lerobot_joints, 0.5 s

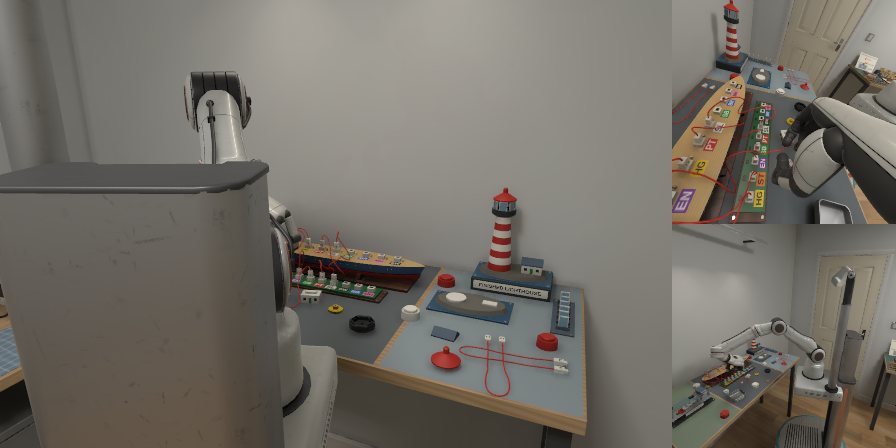R joints -23 48 71 -67 112 128, 663 85 106, 20 -22 -96, -62 -78 5, 4, tips 24 48 155, 25 85 157, 9 61 105, -14 57 94, -30 56 84. Torso joints 554. Base. Camera -491 -192 534, 95 11 -29, 11 -99 -2
{"j1.pos": -22.6, "j2.pos": 48.3, "j3.pos": 70.9, "j4.pos": -67.4, "j5.pos": 111.8, "j6.pos": 127.7, "grip.pos": 3, "thumb_x.pos": 24.2, "thumb_y.pos": 48.1, "thumb_z.pos": 154.7, "index_x.pos": 25.4, "index_y.pos": 85.3, "index_z.pos": 156.7, "middle_x.pos": 8.5, "middle_y.pos": 61.2, "middle_z.pos": 104.9, "ring_x.pos": -14.3, "ring_y.pos": 57.2, "ring_z.pos": 93.8, "little_x.pos": -30.2, "little_y.pos": 55.6, "little_z.pos": 84.4, "t1.pos": 554.3, "forward.pos": 0.0, "left.pos": 0.0, "turn_left.pos": 0.0}

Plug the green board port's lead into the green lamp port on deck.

{"j1.pos": -23.4, "j2.pos": 57.2, "j3.pos": 66.2, "j4.pos": -61.3, "j5.pos": 119.8, "j6.pos": 158.6, "grip.pos": 3, "thumb_x.pos": 24.5, "thumb_y.pos": 48.1, "thumb_z.pos": 154.6, "index_x.pos": 25.0, "index_y.pos": 85.3, "index_z.pos": 156.7, "middle_x.pos": 8.3, "middle_y.pos": 61.5, "middle_z.pos": 104.9, "ring_x.pos": -14.5, "ring_y.pos": 57.1, "ring_z.pos": 92.9, "little_x.pos": -30.0, "little_y.pos": 56.1, "little_z.pos": 84.1, "t1.pos": 554.3, "forward.pos": 0.0, "left.pos": 0.0, "turn_left.pos": 0.0}
